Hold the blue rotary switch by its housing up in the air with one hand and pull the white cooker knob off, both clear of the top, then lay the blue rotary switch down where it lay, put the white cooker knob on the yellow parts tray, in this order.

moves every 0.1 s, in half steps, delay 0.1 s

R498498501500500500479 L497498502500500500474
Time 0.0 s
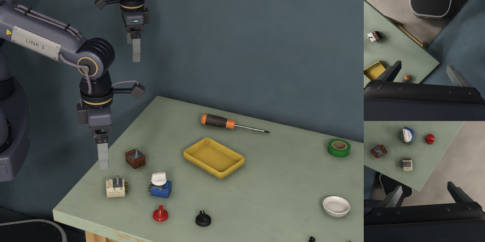C533 R458697520500600500521500402110e386615539 L468690632500600500479500598110e398623665

R502502508500502496500 L499500498
R510510517498508489460 L501502490500500500460
R520520530499514482460 L505504481500500500460
R527526540500518477470 L508504474500500500460
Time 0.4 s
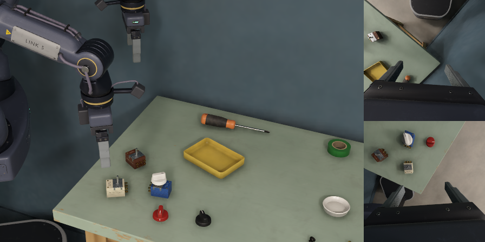C533 R460698522505600499517499401090e385614539 L469690630500600500479500598095e399623665

R535532549500518472500 L509506467500500500471
R539536556498520469500 L510508462
R542540557498522469500 L514510460
R542542554500522468500 L514510460
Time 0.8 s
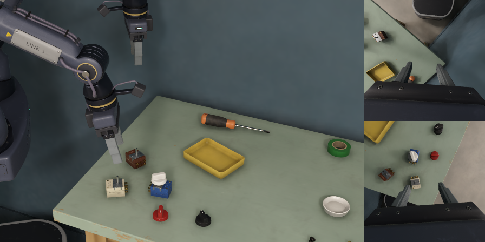C533 R468706532524597497503496400067e383614539 L471692623499600500479499598058e402626660

R543548547501522469500 L512508461
R541552539498522469500 L511508459
R537550527499522470500 L511508464
R531544517500518472500 L508508470
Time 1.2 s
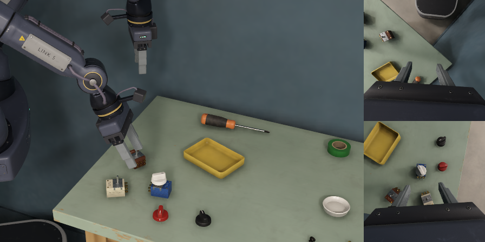C533 R477716540543590491486497401067e389615540 L475694614499600500479499598058e406631654

R522538506499516475500 L505504476
R514528504501512481500 L503502482
R506516503500508488500 L501500490
hold
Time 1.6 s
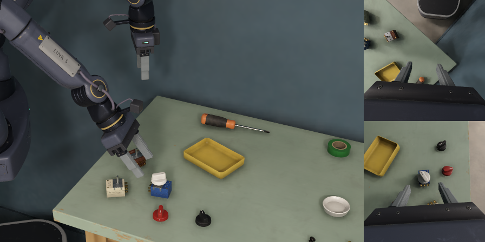C533 R481724542555583487476500403067e398616545 L476695609499600500479499598058e409634649

L498498501
R497498499500500500500
hold
hold
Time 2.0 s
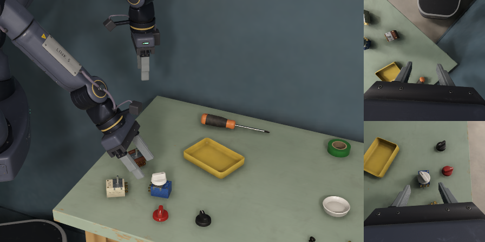C533 R482724542556582486475500403067e399616547 L476695609500600500479500598058e409634649

hold
hold
hold
R495496503 L495496503
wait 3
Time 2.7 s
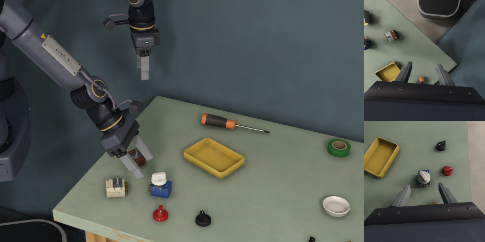C533 R481724542556582486475500403067e399615547 L476695609500600500479500598058e409634649

R498500501
R502512499500498500500
R508528498
R514542497500496500500
R515548498500494500500
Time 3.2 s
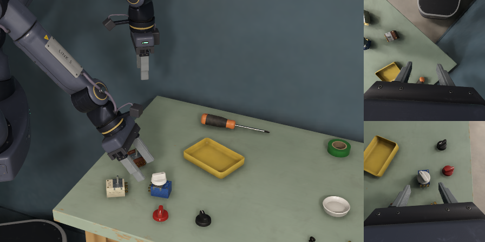C533 R482727541556582486476500403067e402616549 L476695609500600500479500598058e409634649

R514546497
R512538498501498497500 L497498502
R510528501
R507520500
